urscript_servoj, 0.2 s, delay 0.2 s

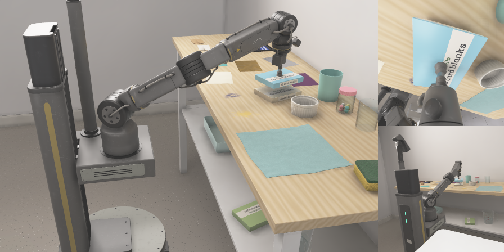R joints 25 58 78 33 -60 108 -35, 663 -56 504, 3 4 -100, 71 -70 0, 0. Torso joints 281. Base. Camera 92 -1394 1029, 15 88 -46, 98 -17 -1
servoj([0.4326, 1.0156, 1.3573, 0.5812, -1.0516, 1.8814, -0.6099])
rq_move(255)
set_torso([0.281])
set_base([0.000, 0.000, 0.0000])

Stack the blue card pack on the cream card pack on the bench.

servoj([0.4708, 1.0169, 1.3660, 0.6460, -1.0387, 1.8539, -0.5875])
set_base([0.000, 0.000, 0.0001])
